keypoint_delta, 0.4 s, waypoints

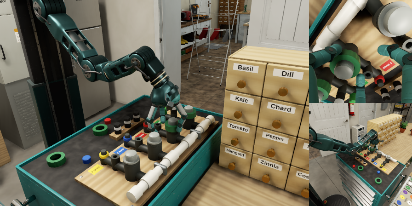R 21 435 739, 0 100 0, -93 0 37, 73, tips 0 -47 153, 38 22 153, -38 22 152. Base. Camera 504, -2 42 91, 100 4 0

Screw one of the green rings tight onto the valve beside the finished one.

R527499502497499502505500499t500503500i501500500m500500500 B500500499
